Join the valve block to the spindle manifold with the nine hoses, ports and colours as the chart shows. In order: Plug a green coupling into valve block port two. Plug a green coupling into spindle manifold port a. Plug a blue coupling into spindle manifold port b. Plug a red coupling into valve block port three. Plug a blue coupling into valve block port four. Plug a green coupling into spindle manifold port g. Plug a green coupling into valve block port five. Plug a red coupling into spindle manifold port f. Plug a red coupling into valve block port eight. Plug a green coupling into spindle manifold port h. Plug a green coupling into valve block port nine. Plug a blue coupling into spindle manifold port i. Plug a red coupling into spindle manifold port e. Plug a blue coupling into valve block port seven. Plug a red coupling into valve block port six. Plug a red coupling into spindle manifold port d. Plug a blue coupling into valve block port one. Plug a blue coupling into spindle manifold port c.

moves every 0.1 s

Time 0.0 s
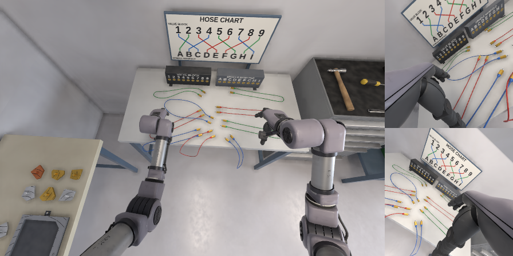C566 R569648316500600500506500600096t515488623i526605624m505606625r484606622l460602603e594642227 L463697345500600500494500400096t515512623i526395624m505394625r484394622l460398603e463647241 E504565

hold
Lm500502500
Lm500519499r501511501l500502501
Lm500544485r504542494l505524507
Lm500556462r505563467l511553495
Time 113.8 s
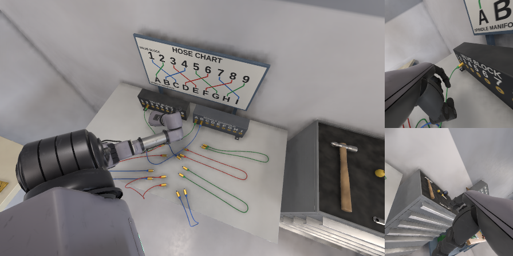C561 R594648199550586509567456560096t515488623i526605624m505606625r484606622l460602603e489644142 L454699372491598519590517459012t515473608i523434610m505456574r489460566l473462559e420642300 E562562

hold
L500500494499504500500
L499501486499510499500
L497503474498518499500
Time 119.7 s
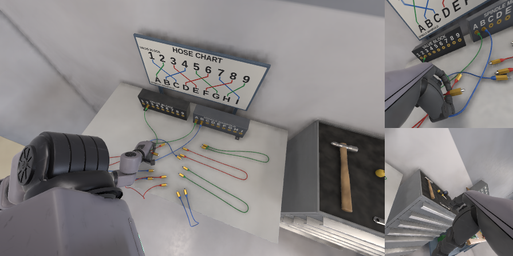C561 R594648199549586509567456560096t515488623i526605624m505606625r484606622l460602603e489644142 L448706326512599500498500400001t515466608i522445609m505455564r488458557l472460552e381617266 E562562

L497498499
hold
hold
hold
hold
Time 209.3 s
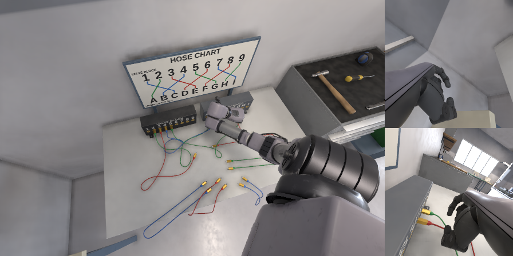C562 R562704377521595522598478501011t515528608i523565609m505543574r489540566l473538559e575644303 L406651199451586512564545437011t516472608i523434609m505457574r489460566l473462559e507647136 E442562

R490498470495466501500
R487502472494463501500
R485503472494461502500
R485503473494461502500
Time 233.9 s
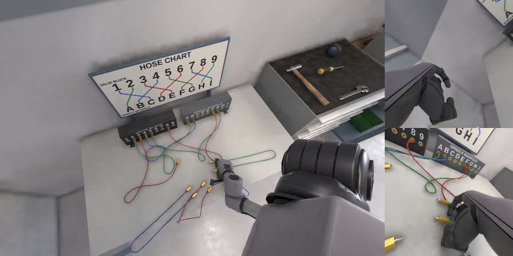C562 R530723301488599501505500600012t515527608i523565610m505543574r489541566l473538559e589636231 L403648198451586512563545437011t516472608i523434609m505457574r489460566l473462559e504645135 E442562

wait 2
R501500500
R501499500
R501500500
R500502500
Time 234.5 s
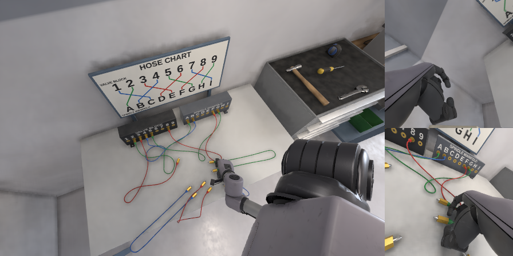C562 R530723301488599500505500600012t515527609i523566610m505543574r489541565l473538559e590636231 L403648198451586512563545437011t516472608i523434609m505457574r489460566l473462559e504645135 E442562

R500502500
hold
Rt500503500i500498500
Rt500506500i499495500
hold
Ri499495500
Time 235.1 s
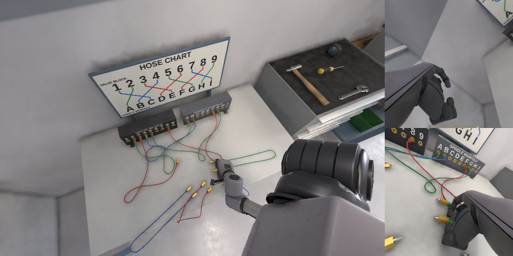C562 R530723301488599500505500600006t515532608i522561609m505543574r489541565l473538559e590636231 L403648198451586512563545437011t516472608i523434609m505457574r489460566l473462559e504645135 E442562

Ri499495500
hold
Rt500502500i499495500
Rt500499500i500499500
Rt501502499i500497498m500500499r500500499l500500499
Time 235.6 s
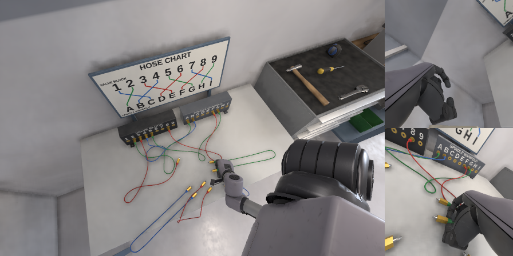C562 R530723301488599500505500600002t515533608i522556610m505543574r489541566l473538559e590636231 L403648198451586512563545437011t516472608i523434609m505457574r489460566l473462559e504645135 E442562

Rt501506497i499494496m500500497r500500497l500500497
Rt501509496i499492495
Rt501508497m500500497r500500497
Rt501509497i499492496m500500497r500500497l500500498
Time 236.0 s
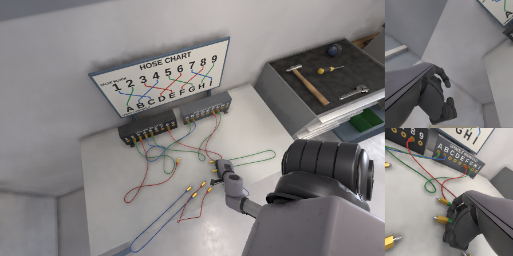C562 R530723301488599500505500600000t515534607i522555608m505543571r489541563l473538556e590636231 L403648198451586512563545437011t516472608i523434609m505457574r489460566l473462559e504645135 E442562

R500498500m500500497l500500498
R500496500t502509497m500500497r500500497l500500498
R500492500m500500497r500501497l500501498
R501487500
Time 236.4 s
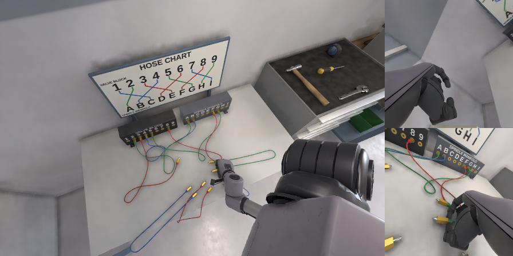C562 R530722301488599500505500600000t514535607i522555609m505543567r488541559l473538554e590635230 L403648198451586512563545437011t516472608i523434609m505457574r489460566l473462559e504645135 E442562

R503481501m500500497r500501498l500501498
R508478503
R517475507m500501498r500501498l500501498
R523476510
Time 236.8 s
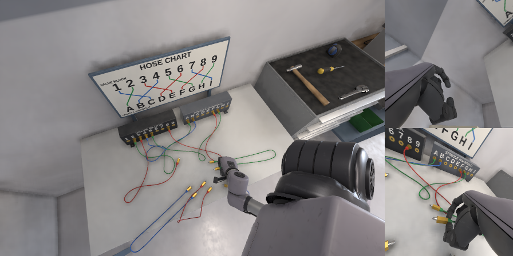C562 R533714302488599500505500600000t514535607i522555609m505544564r488542557l473539552e595632229 L403648198451586512563545437011t516472608i523434609m505457574r489460566l473462559e504645134 E442562

R522481509
R515487507
R508494503
R503498501
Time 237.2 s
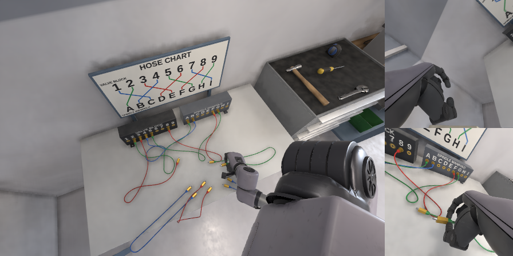C562 R541707305488599500505500600000t514535607i522555609m505544564r488543556l472540551e603627233 L403648198451586512563545437011t516472608i523434609m505457574r489460566l473462559e504645134 E442562

hold
hold
hold
R501501505499504500500t503510496i499490495m500501499
R503501511498508501500t503512495i499488493l500501500
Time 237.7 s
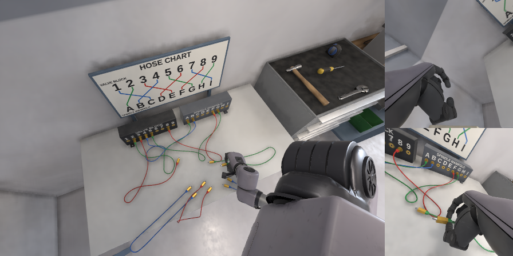C562 R541707306488599500507501600000t514535607i522555609m505545563r488543556l472540551e603627233 L403648198451586512563545437011t516472608i523434609m505457574r489460566l473462559e504645135 E442562

R505500524496515502500
R508500534493522503500t504514494i499487492
R509501543491529504500
R510501546491531504500
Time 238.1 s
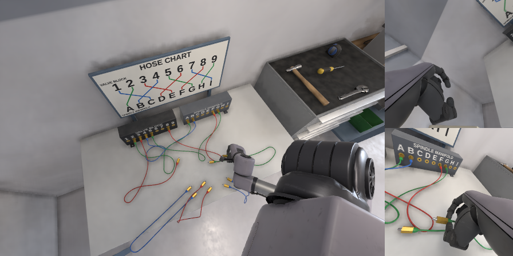C562 R544708318482598496535510593000t514535608i522554609m505545563r488543556l472541551e605631250 L403648198451586512563545437011t516472608i523434609m505457574r489460566l473462559e504645134 E442562

R511501548490533504500
R512501549490533504500
R512501549490533504500
R512502550490534504500
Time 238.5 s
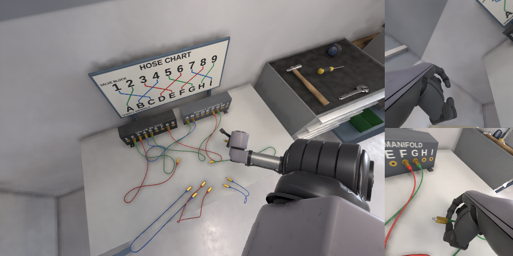C562 R547708335474596492567524570000t514536608i522554609m505545563r488543556l472541551e607629280 L403648198451586512563545437011t516472608i523434609m505457574r489460566l473462559e504645134 E442562

R512501551489534504500
R512501551489534505500
R511501549490531504500
R507502544492526503500
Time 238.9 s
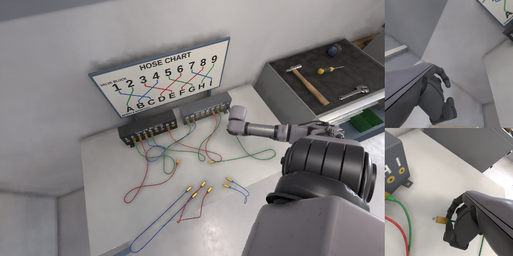C562 R552709358463593494590538522000t514536608i522554609m505545563r488543556l472541551e603621305 L403648198451586512563545437011t516472608i523434609m505457574r489460566l473462559e504645134 E442562

R501504539494519502500
R496505535496513502500
R493506530
R491506526
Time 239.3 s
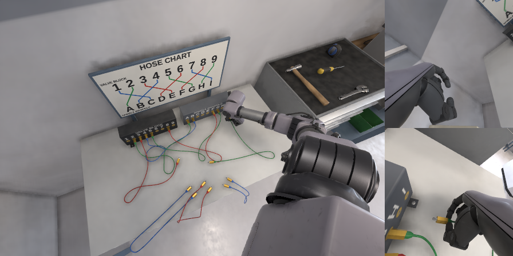C562 R551711374459591496591541500000t514536608i522554609m505545563r488543556l472541551e592624313 L403648198451586512563545437011t516472608i523434609m505457574r489460566l473462559e504645135 E442562

R490504522
R491503518
R494501513
R497501507
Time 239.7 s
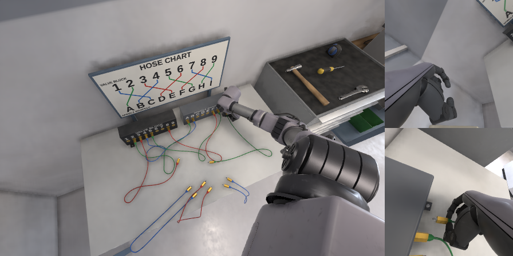C562 R548712381459591496591541500000t514536608i522554609m505545563r488543556l472541551e582629315 L403648198451586512563545437011t516472608i523434609m505457574r489460566l473462559e504645135 E442562

hold
R500500501
hold
hold
R499500503500501500500
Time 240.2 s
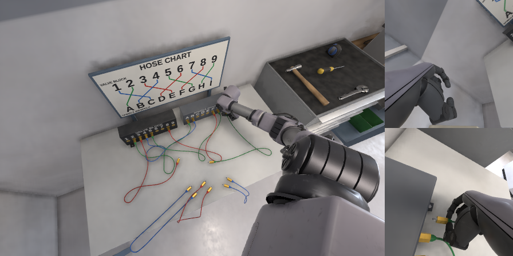C562 R547712382459591496591541501000t514536608i522554609m505545563r488543556l472541551e581629315 L403648198451586512563545437011t516472608i523434609m505457574r489460566l473462559e504645135 E442562

R498499505
R497499507
R497500508
R496500509501500500500
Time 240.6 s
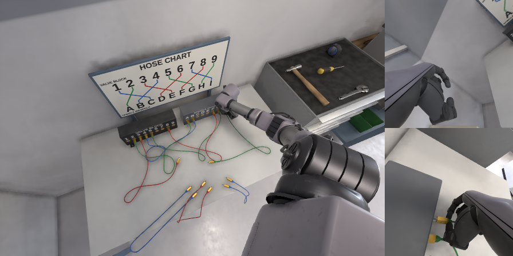C562 R546712385459591496591541500000t514536608i522554609m505545563r488543556l472541551e577630316 L403648198451586512563545437011t516472608i523434609m505457574r489460566l473462559e504645135 E442562

R495499509
R495498508
R496498508
R496497508
